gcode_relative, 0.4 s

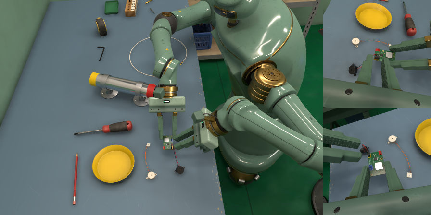R 551 337 67, 16 73 -66, 98 -22 -1, 29. L 527 383 90, 74 -17 -65, -22 -98 0, 18. Camera 635 823 809, -9 -63 -77, -98 20 -5

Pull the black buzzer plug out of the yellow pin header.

T1 G91 G1 X0.0 Y0.0 Z0.0 A0.0 B0.0 C0.0 S0.0
T2 G91 G1 X16.6 Y-4.3 Z-11.3 A0.1 B-0.3 C0.6 S17.9
